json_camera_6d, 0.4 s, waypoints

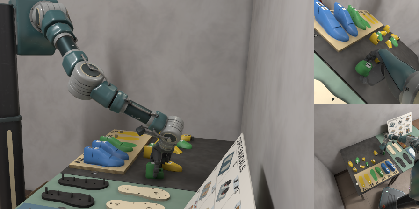R -10 245 1156, -19 96 20, -8 -22 97, 49, tips 15 15 124, 24 79 125, 6 79 125, -10 40 66, -22 39 59. Base. Camera 511, 4 -98 -21
{"arm": {"position": [-0.010, 0.245, 1.156], "rotation": [-0.978, -0.169, -0.119, -0.081, -0.216, 0.973], "gripper": 0.049, "thumb": [0.015, 0.015, 0.124], "index": [0.024, 0.079, 0.125], "middle": [0.006, 0.079, 0.125], "ring": [-0.010, 0.040, 0.066], "little": [-0.022, 0.039, 0.059]}, "base": [0.000, 0.000, 0.000]}

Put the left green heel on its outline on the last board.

{"arm": {"position": [-0.009, 0.246, 1.157], "rotation": [-0.979, -0.168, -0.117, -0.081, -0.207, 0.975], "gripper": 0.036, "thumb": [0.015, 0.022, 0.124], "index": [0.024, 0.070, 0.125], "middle": [0.006, 0.072, 0.125], "ring": [-0.010, 0.040, 0.066], "little": [-0.021, 0.039, 0.060]}, "base": [0.000, 0.000, 0.000]}
